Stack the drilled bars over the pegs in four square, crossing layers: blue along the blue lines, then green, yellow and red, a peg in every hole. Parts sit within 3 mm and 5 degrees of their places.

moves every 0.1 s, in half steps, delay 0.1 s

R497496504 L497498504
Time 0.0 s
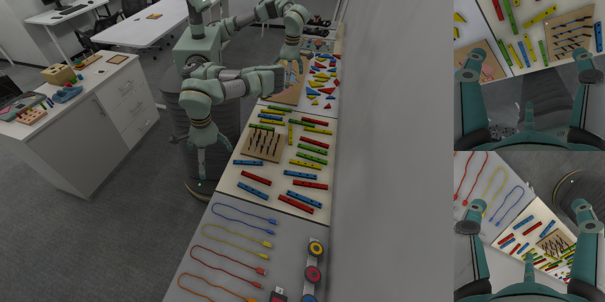C549 R475633363500600500513500599142t500418647i571541647m429541647e527589406 L561629478500600500487500401142t500582647i571459647m429459647e553576548

Lt500502499i502499499m498499499
Lt500510495i509495495m491495495
Lt500519488i517490489m483490489
R498498501 Lt500523483i521488484m479488484
Lt500518485i517490486m483490486
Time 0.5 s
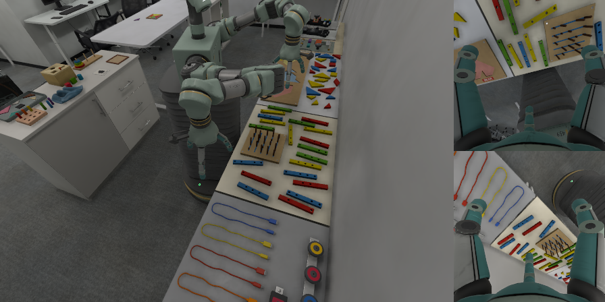C549 R475633363500600500513500599142t500418647i571541647m429541647e527589406 L561629478500600500487500401142t500600636i586450637m414451637e553576548

hold
Lt500503497
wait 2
Rt500498499i502501499m498501499
Rt500490495i509505495m491505495
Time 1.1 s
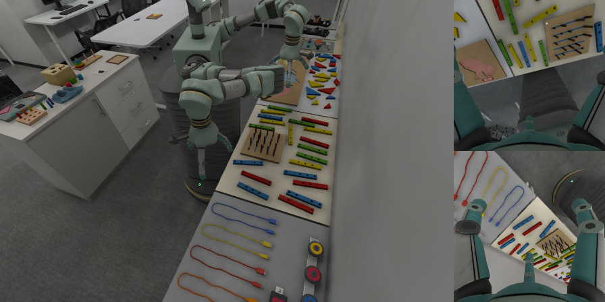C549 R475633363500600500513500599142t500418646i571541647m429541647e527589406 L561629478500600500487500401142t500609627i596445629m404445629e553576548

Rt500481488i518510489m482510489
Rt500477483i521512484m479512484
Rt500481485i517510486m483510486
Rt500491491
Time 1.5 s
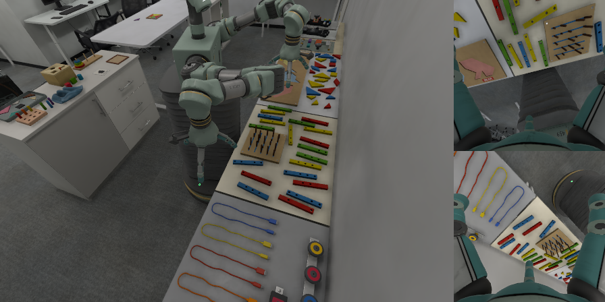C549 R475633363500600500513500599142t500394630i591553633m409553633e527589406 L561629478500600500487500401142t500609627i596445629m404445629e553576548

hold
hold
hold
B500496497
B500487490
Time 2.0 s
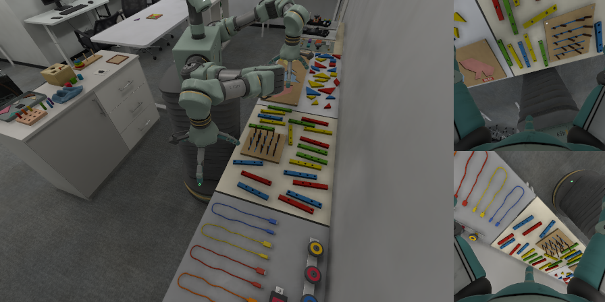C549 R475633363500600500513500599142t500392627i596555629m404555629e527589405 L561629478500600500487500401142t500609627i596445629m404445629e553576548

B500475480
B499463471
B499454464
R494504490 B499448460
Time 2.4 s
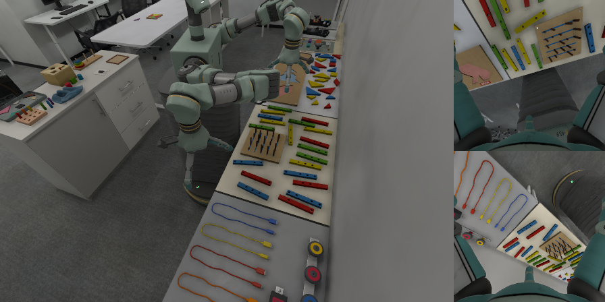C549 R464632351500600500520500598142t500392627i596555629m404555629e516589386 L557629461500600500480500402142t500609627i596445629m404445629e553576525

B498447459
B498450461
B499457465
B499466472
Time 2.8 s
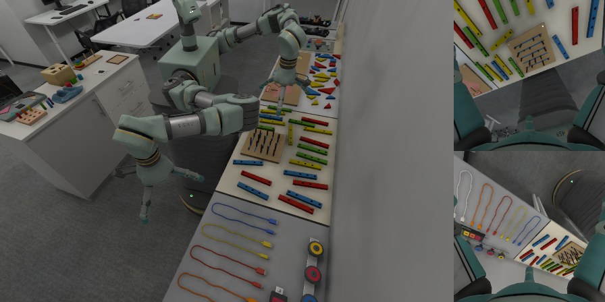C549 R437634326500600501533499595142t500392627i596555629m404555629e497589359 L544629422500600501467501405142t500609627i596445629m404445629e550576494

B499477482
B500490492
hold
hold
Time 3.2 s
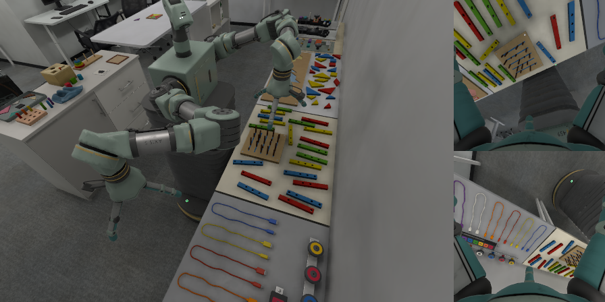C549 R429633321500600501536499593142t500392627i596555629m404555629e491588352 L540629413500600501464501407142t500609627i596445629m404445629e548576485

hold
hold
hold
hold
